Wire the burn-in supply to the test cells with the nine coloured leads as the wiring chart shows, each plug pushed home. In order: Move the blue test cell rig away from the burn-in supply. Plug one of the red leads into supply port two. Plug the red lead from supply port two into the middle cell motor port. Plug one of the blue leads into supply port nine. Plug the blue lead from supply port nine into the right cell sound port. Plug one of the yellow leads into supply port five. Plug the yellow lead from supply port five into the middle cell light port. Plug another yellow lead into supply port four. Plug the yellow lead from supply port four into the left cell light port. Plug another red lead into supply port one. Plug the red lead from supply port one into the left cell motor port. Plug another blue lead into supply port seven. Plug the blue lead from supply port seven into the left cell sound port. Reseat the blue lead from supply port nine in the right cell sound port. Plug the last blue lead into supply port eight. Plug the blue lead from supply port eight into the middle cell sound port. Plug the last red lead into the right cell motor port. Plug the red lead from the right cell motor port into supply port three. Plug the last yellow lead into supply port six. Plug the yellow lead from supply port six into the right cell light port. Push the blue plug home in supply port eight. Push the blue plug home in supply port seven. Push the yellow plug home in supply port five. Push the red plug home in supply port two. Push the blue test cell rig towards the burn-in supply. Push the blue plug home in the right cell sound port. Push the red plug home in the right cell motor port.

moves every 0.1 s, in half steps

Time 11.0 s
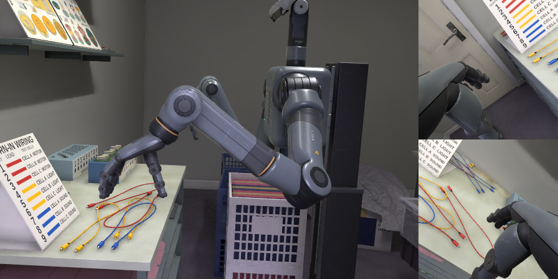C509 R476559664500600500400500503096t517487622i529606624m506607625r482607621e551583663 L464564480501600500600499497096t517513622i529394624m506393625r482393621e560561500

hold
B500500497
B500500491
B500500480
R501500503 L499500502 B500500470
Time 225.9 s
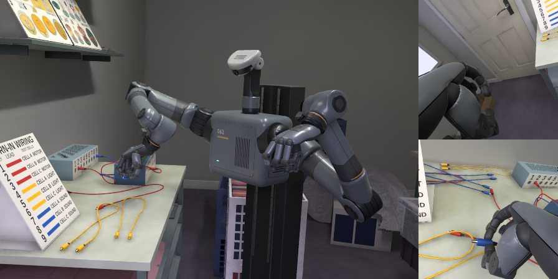C509 R434594624486593467420508560000t516536607i525556609m506545563r486543556e429525702 L548559516484598489580519556010t518472607i526435609m506456575r487460567e617589564

R500502500 L500492500
Re498490496 L500488500e500488500
Re496488495 L500484500e501484503
Re496486495 L500482500e501480503
R499502502e497486493 L500480500e500480500
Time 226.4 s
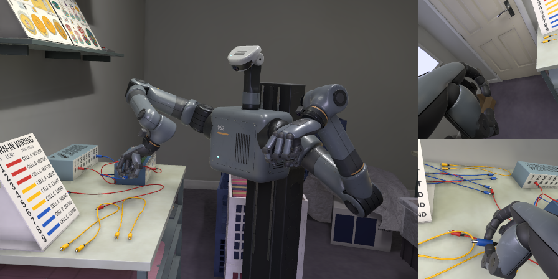C509 R434594624486593467420509560000t516536607i525556609m506545563r486543556e429522701 L548555516484598489580519556010t518472607i526435609m506456575r487460567e617585564

Re496484492 L500474500e500476500
Re494484491 L500470500e500470500
Re493482488 L502468501e502468501
Re493480488 L502468501e502468501
Re495478487 L500464500e500464500
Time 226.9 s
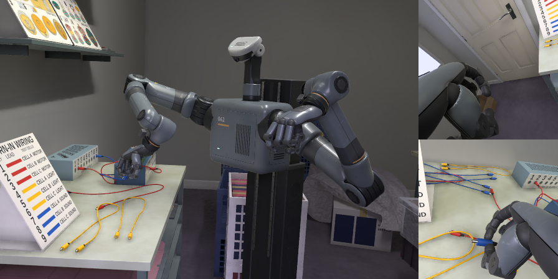C509 R434594624486593467420509560000t516536607i525556609m506545563r486543556e428517698 L548546516484598489580519556010t518472607i526435609m506456575r487460567e617577564

Re493478485 L500462500e500462500
R500502500e493478485 L500460500e500460500
Re494478484 L499458502e500460500
R500500500499500502500e494478484 L500456500e498458499
R500500500e494478484 L500456500e500456500
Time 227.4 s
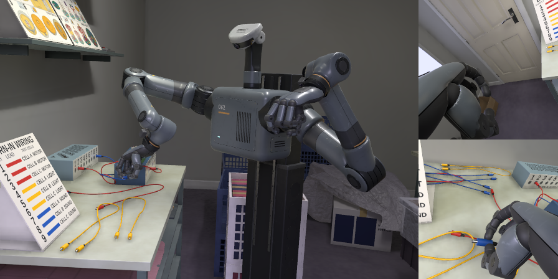C509 R434594624485593467420508560000t516536607i525556609m506545563r486543556e426511694 L548534516484598489580519556010t518472607i526435609m506456575r487460567e617566563

Re494480484 L500456500e500456500
Re496480485 L500456500e500456500
Re496480485 L500456500e501456498
Re497480486 L500454500e499456497
Re497482486 L500454500e499458497
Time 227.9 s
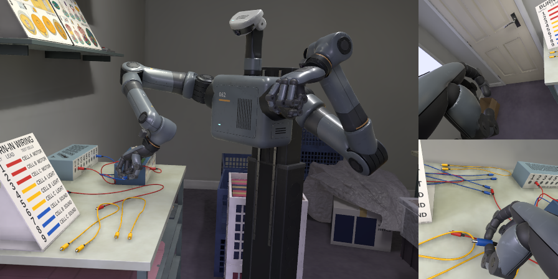C509 R434594624485593467420509560000t516536607i525556609m506545563r486543556e425505690 L548522516484598489580519556010t518472607i526435609m506456575r487460567e617554563

Re497482486 L500456500e499458497
Re497482486 L500460500e500460500
Re497482486 L500460500e499460502
Re499482484 L502462501e501460503
R499500502e499482487 L501464503e501464503
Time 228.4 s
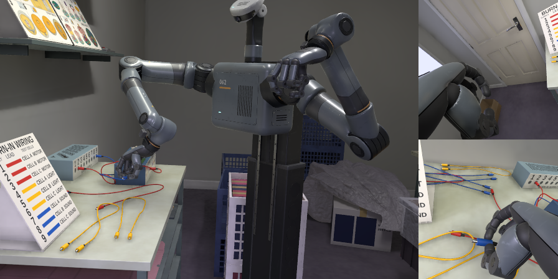C509 R434595624485593467420509560000t516536607i525556609m506545563r486543556e424500686 L548511516484598489580519556010t518472607i526435609m506456575r487460567e617543563

Re499484487 L499466502e501464503
Re501484488 L500468500e501466506
Re501488488 L500472500e501470503
Re501490491 L500474500e500474500
Re502492494 L500476500e500476500
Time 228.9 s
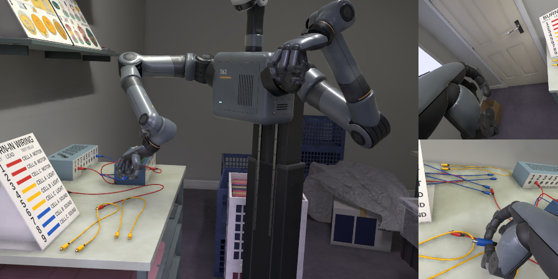C509 R434595625485593467420509560000t516536607i525557609m506545563r486543556e424497682 L548503516484598489580519556010t518472607i526435609m506456575r487460567e617534564

Re501492496 L500480500e500480500
R500498500500498500500e501494496 L500484500e500486500
Re501494496 L500488500e500488500
L500490500
hold
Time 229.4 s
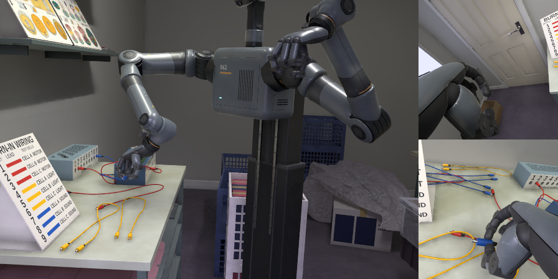C509 R434594624486593467420509559000t516536607i525557609m506545563r486543556e424495681 L548500516484598489580519556010t518472607i526435609m506456575r487460567e617530564

hold
hold
R493470514500502500500
R485444533500506500500
R472434563500510500500t503506497i500494497
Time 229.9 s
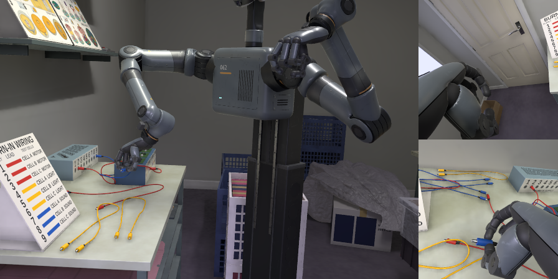C509 R431587629485593467422509562000t516536607i525557609m506545563r486543556e424490686 L548500515484598490580519556010t518472607i526435609m506456575r487460567e617530564

R460438591501514498500t503508496i500493496
R452446610499516497500t503509495i499491495
R451458617499516497500t502510495i499490494
R456466620501518498500t503511495
R461470624501520498500t502510495
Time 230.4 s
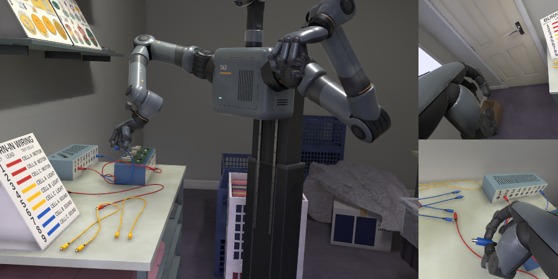C509 R419574660481593470432510573000t516536607i525556609m506545563r486543556e433477721 L548499516484598489580519556010t518472607i526435609m506456575r487460567e617530564

R466474624500520500500t502506497i499494497
R468478628500520500500 L503500499
R474482630501520498500
R480484632501520498500
R487486632501522498500e616488565
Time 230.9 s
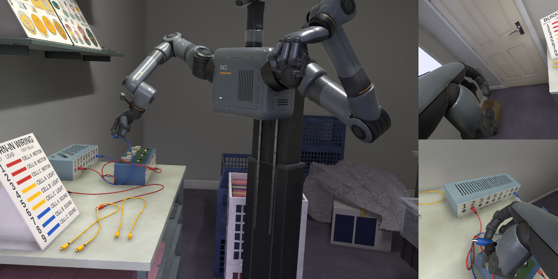C509 R411569694477594473447511584000t516536607i525557609m506545563r486543556e460471749 L548500516484598489580519556010t518472607i526435609m506456575r487460567e617530564

R493488634499524497500e618490551
R503492633498524499500e605474528 L500500500
R511496633498524499500e580450504
R517496631500522500500e555432484
R523498630501522498500e535428470 L498500499
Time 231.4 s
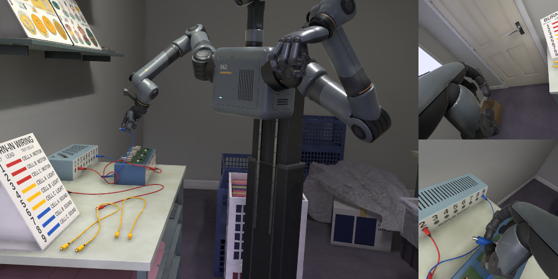C509 R413567730472593477467513593000t516536607i525557610m506545563r486543556e485461754 L548499516484598489580519556010t518472607i526435609m506456575r487460567e617530564

R529502617499522497500e510432461
R532502602498520499500e485430448
R541506603500520500500e462434438
R553510611499522497500e460454449
R563514613499524497500e479480474
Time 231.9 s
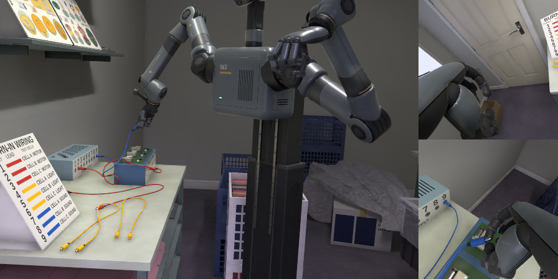C509 R424569760470594482487514598000t518539606i524552607m506545563r486543556e481444741 L548500516484598489580519556010t518472607i526435609m506456575r487460567e617530564

R573518613498526499500t501506498i499495497e493498495
R583524605498524499500t501505499i500496498e500510510
R590528598499524497500t500498502i500500502m500499512r501497510e504516519
R593536580499526497500t500502502i500498502e500524524
R596548565500526500500t500500501i500499500m500499509e503534531
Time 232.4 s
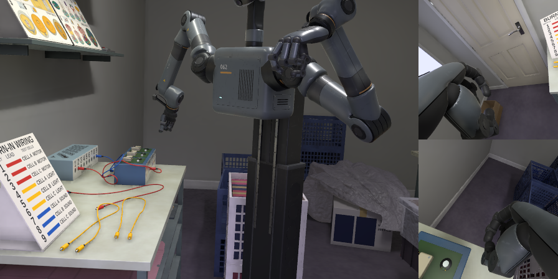C509 R447577786467594488511517598000t517540607i524552609m506544574r487540565e480447744 L548499516484598489580519556010t518472607i526435609m506456575r487460567e617530564

R585566531500524500500t501507497i500493496m500501500r500500501e497546537
R547554498500514500500t501509495i499492494m500500497r500500497e490536525
R512524489501506498500t501504498i500496498m500500497e492516509
Rt501501500i500499500m500500497r500500497e496502499 L501500498
Rt501500500m500500497r500500497
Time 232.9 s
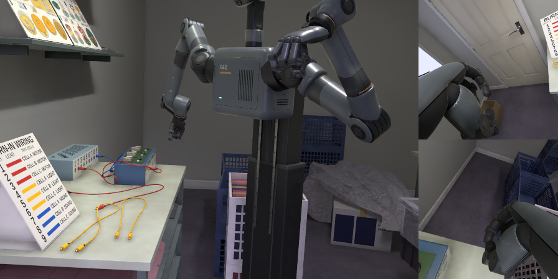C509 R456586788466594491520517596000t517541607i524551609m506544570r487540562e480454749 L548500516484598489580519556010t518472607i526435609m506456575r487460567e617530564

Ri500499499m500500497r500501498
Ri500499499
R498496499
R490478483t500498500i500503500m500500502r500500501
R477458463500502500500t500491500i501510500m500500505r500499504e489460466
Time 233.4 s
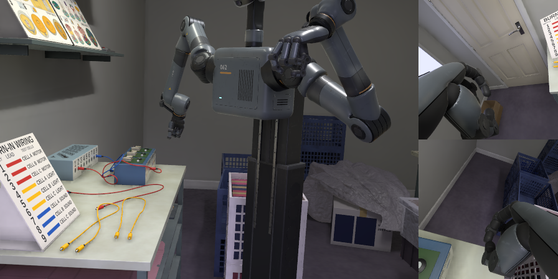C509 R454583785466594491520517596000t517539607i524553609m506544569r487541561e480452748 L548499516484598489580519556010t518472607i526435609m506456575r487460567e617530564

R460452434503506499500t500487500i501514500m500500506r500499505
R442458407504508498500m500500505r500499505
R431470395502506497500r500500503
R430478394501506498500i500501500
R431484392501506498500
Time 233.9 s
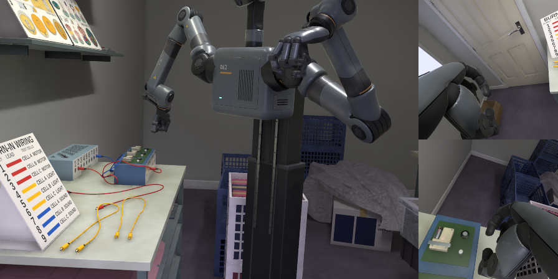C509 R438573760468595496526513596011t517527607i526565609m506544575r487540567e477444740 L548500516484598489580519556010t518472607i526435609m506456575r487460567e617530564

R431486392501506498500
R430490389502506497500
R429492388502508497500e454550522
R429496388501508498500
R429498388501506498500
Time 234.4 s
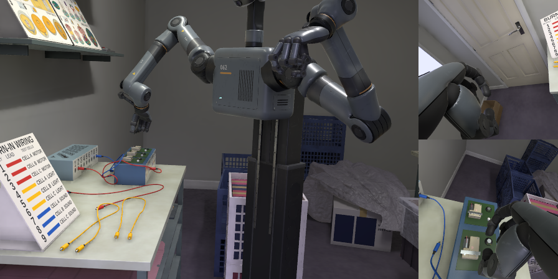C509 R420571731471596501533509594011t517527607i526565608m506544575r487540567e467455744 L548499516484598489580519556010t518472607i526435609m506456575r487460567e617530564

R430500389502506497500
R432502390504506498500
R435506390503506499500
R437508394501506498500
R448514413501506498500
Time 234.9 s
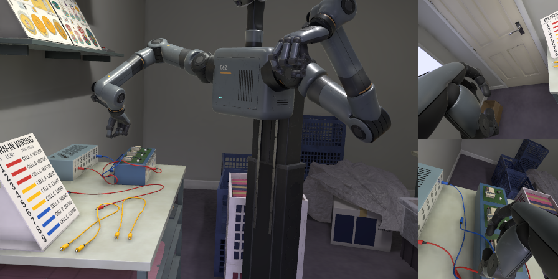C509 R403572702475597505538506592011t517527607i526565608m506544575r487540567e445478739 L548499516484598489580519556010t518472607i526435609m506456575r487460567e617530564

R464516439503504499500e456550462
R483510469
R495502489499500502500
hold
hold
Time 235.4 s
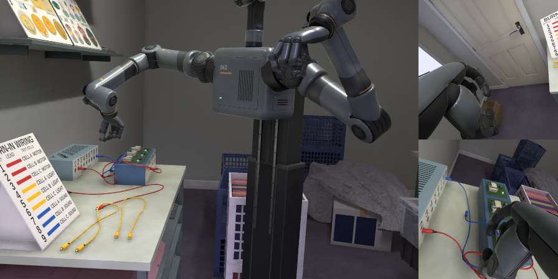C509 R399574696474597506540505592011t517527607i526565608m506544575r487540567e439486734 L549499516484598489580519556010t518472607i526435609m506456575r487460567e617530564

hold
hold
hold
R499500502
R499500502
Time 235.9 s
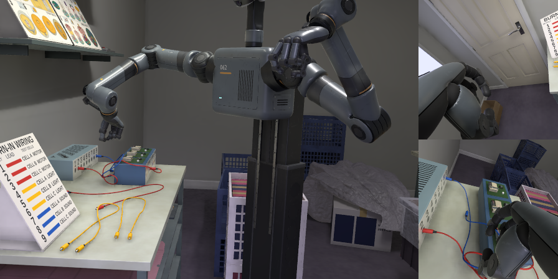C509 R399574696474597506540505592011t517527607i526565608m506544575r487540567e439485734 L548500516484598489580519556010t518472607i526435609m506456575r487460567e617530564

hold
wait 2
R500498500 L500506500
Re503508502 L500514500e500512500
Re507514505 L500520500e499522497
Re507516505 L500526500e499528497
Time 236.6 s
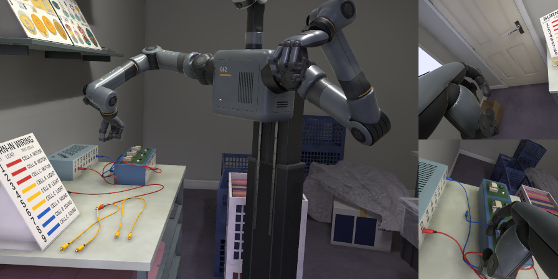C509 R399574696475597506540505592011t517527607i526565608m506544575r487540567e439487734 L548502516484598489580519556010t518472607i526435609m506456575r487460567e617533564

Re508516506 L500532500e500532500
Re508520506 L500536500e500536500
Re508520506 L500534500e500536500
Re508520506 L502532501e500534500
Re507518505 L502528501e500530500
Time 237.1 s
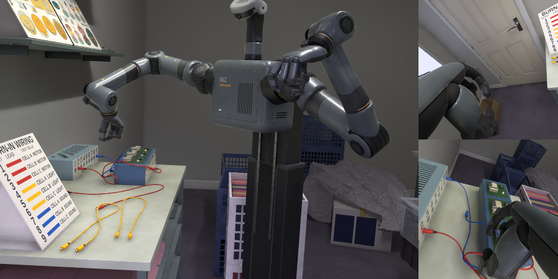C509 R399574696474596505540505592011t517527607i526565608m506544575r487540567e442492736 L548512516484598489580519556010t518472607i526435609m506456575r487460567e617542564

R500500500e505514503 L500522500e500522500
R500502500e502510501 L500514500e500514500
R500502500 L500506500
hold
hold
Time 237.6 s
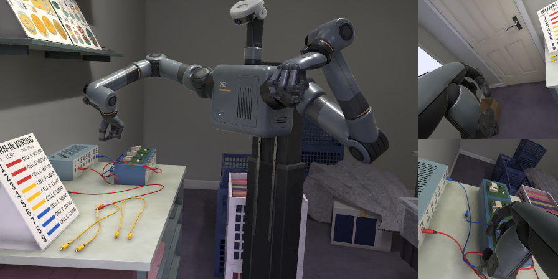C509 R399574696474596506540505592011t517527607i526565608m506544575r487540567e442494737 L548515516484598489580519556010t518472607i526435609m506456575r487460567e617545564

hold
R501502513500512500500
R500502529500526500500
R498502542502540501500
R498504549501548503500
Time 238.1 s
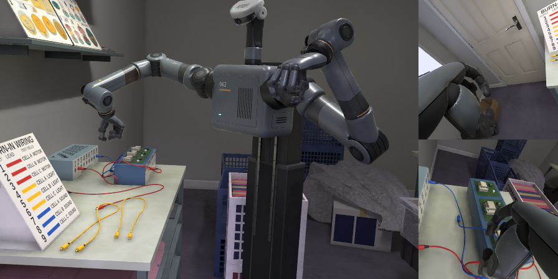C509 R399574703476596512559505580011t517527607i526565608m506544575r487540567e443494737 L548515516484598489580519556010t518472607i526435609m506456575r487460567e617545564

R499506550501550503500
R501508549502550501500
R498510545502550501500
R497510544502550501500
R496512541502550501500
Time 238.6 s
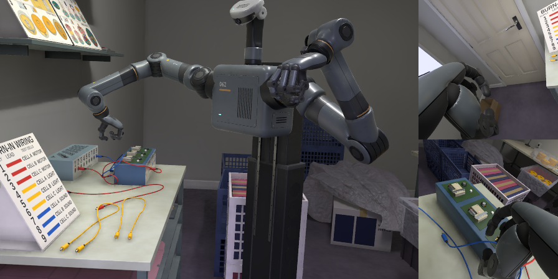C509 R398576716483596523590505544011t517527607i526565608m506544575r487540567e444494739 L548515516484598489580519556010t518472607i526435609m506456575r487460567e617545564

R495514540502550501500
R494516537501550503500
R492518536502550501500
R492522536502550501500
R490526536502548501500
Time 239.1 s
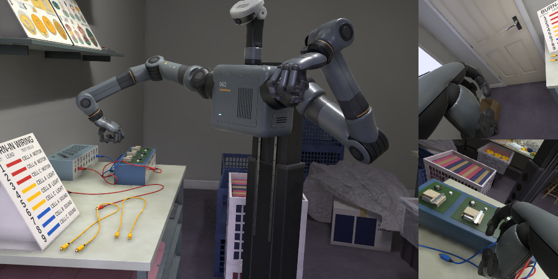C509 R396582726495595531600506497011t517527607i526565608m506544575r487540567e443498738 L548515516484598489580519556010t518472607i526435609m506456575r487460567e617545564

R486532534502548501500
R485540536502550501500
R485556536502548501500
R485568536502542501500
R490566529500528500500
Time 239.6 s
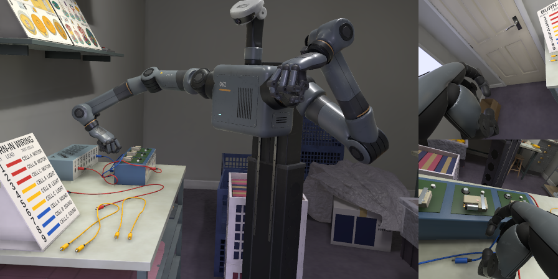C509 R393596736509595531589506455011t517527607i526565608m506544575r487540567e440510736 L548515516484598489580519556010t518472607i526435609m506456575r487460567e617545564

R495552518500514500500
R499528509
hold
hold
hold
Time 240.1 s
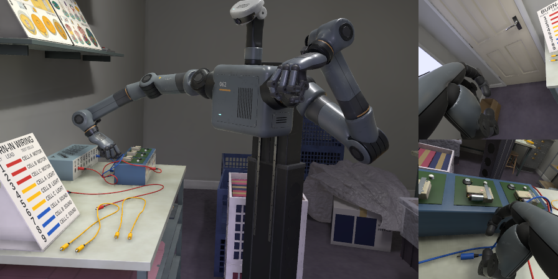C509 R392601738510595531587506452011t517527607i526565608m506544575r487540567e439517734 L549515516484598489580519556010t518472607i526435609m506456575r487460567e617545564

R499514504497492501500t501502500i500498500
R498530511493484503500t501501500i500499500
R499542516489474502500t501506498i500495498m500500498r500500498
R501548520487470501500t500501500i500500501m500501500r500500499
R499546519489472502500t500504499i500496499m500500499r500500499
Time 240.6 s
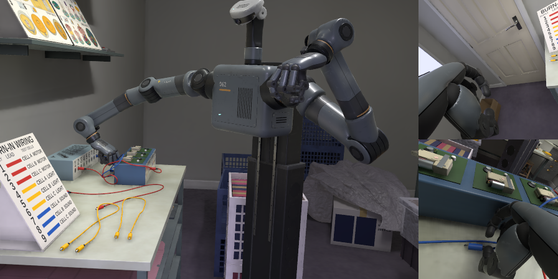C509 R392611741504597524595504469006t518531606i525562608m506544574r487540566e438521733 L548515516484598489580519556010t518472607i526435609m506456575r487460567e617545564

R498540513492478502500t500499501i500500501m500500501r500500501
R500532507494488501500t500501500i500498499
R501524503t501505499i500494498m500500498r500500498
R500512500t500500501i500501501m500500501r500500501
Rm500500501r500500501
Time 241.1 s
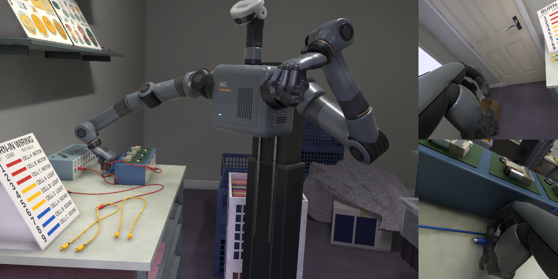C509 R391617743501598521597504476001t518533607i525557606m506544574r487540566e438527730 L549515516484598489580519556010t518472607i526435609m506456575r487460567e617545564

Ri500507504
hold
Ri500505504 L497500501
hold
hold
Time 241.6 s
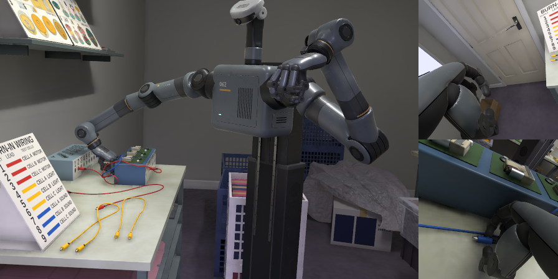C509 R391617743501598521597504476007t518531608i525564611m506544575r487540567e438527730 L548515516484598489580519556010t518472607i526435609m506456575r487460567e617546564

Ri500498499
hold
Ri500497498
Ri500499499
hold
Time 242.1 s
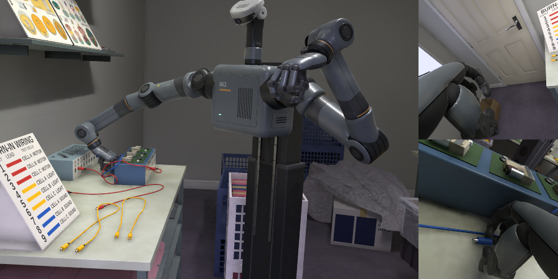C509 R391617743501598521597504476006t518531608i525562609m506544575r487540567e438527730 L548515516484598489580519556010t518472607i526435609m506456575r487460567e617545564

R500500500503502499500
R501502498507510500500
R502502497513516499500
R502502497516518499500
R501502498514514500500
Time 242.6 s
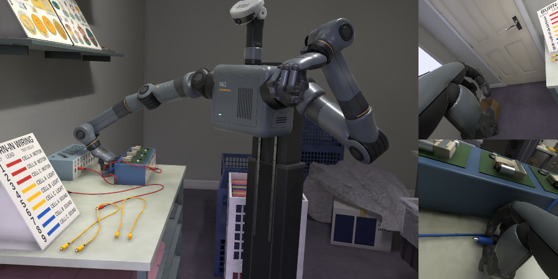C509 R392618742505595530594506466006t518531608i525562609m506544575r487540567e437528729 L548515516484598489580519556010t518472607i526435609m506456575r487460567e617545564

R503502499509510501500
hold
hold
hold
Rt500504500i500495500
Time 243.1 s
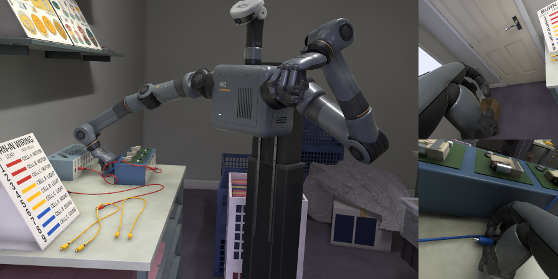C509 R392618743505595532593508463006t518531608i525562609m506544575r487540567e437528729 L548515516484598489580519556010t518472607i526435609m506456575r487460567e617545564

hold
Ri500495500
Rt500503500i500495500
Rt500499499i500499499
Rt500502498i500496498m500500498r500500498
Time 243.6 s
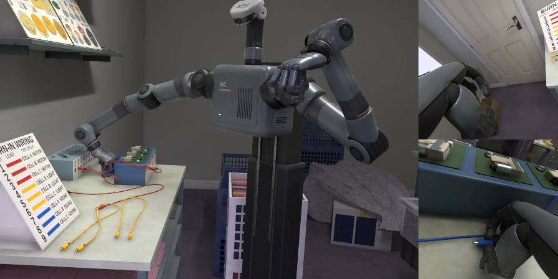C509 R392618743505595532593507463000t517533608i525557609m506544575r487540567e438528729 L548515516484598489580519556010t518472607i526435609m506456575r487460567e617545564

Rt501504497i500495497m500500497r500500497
hold
Rm500500497r500500497
R500500500m500500497r500500497
Rm500500497
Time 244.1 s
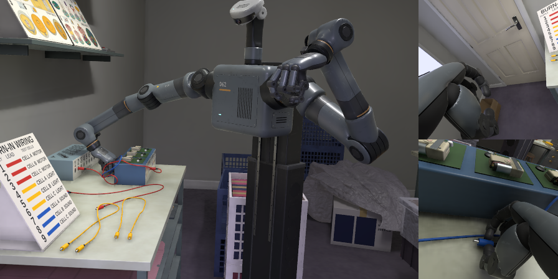C509 R392618743505595532593507463000t517534607i525556609m506544570r487540562e437528729 L548515516484598489580519556010t518472607i526435609m506456575r487460567e617545564

Rt500504499m500500497r500500497
hold
Rm500500497r500501497
hold
R502500501
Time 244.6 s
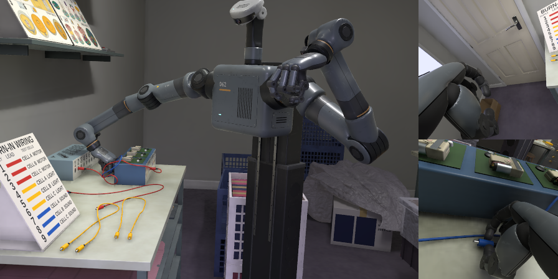C509 R392618743505595532593507463000t517534608i525556609m506544567r487541559e437528729 L548515516484598489580519556010t518472607i526435609m506456575r487460567e617545564

hold
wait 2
Ri500497498r500501500
Rt501500499i500501499m500500503r500500503
Rt500497500i500505500m500500506r500499506
Rt500496500i500507500m500500506r500499506
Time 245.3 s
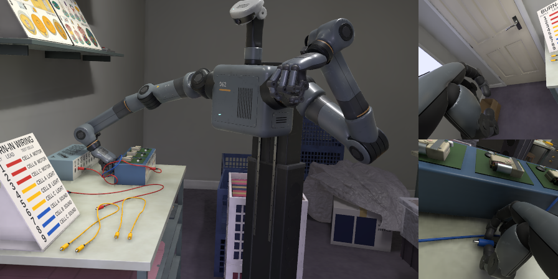C509 R392618743505595532593508463002t517533607i525559609m506544570r487541562e438528729 L548515516484598489580519556010t518472607i526435609m506456575r487460567e617545564

Rm500500506r500499505
Rr500500503
hold
Rr500500501
R501500496
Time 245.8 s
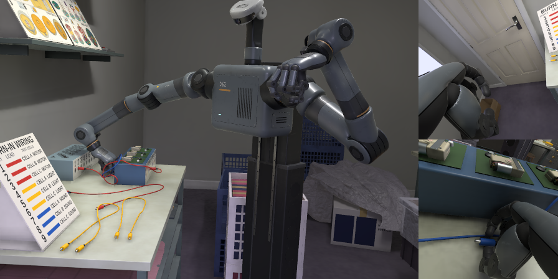C509 R392618743505595532593507463007t517530607i525563609m506544575r487540566e438528729 L548515516484598489580519556010t518472607i526435609m506456575r487460567e617545564

R500502493
R500504493t500505500i499495500
hold
hold
Rt500503500i499495500
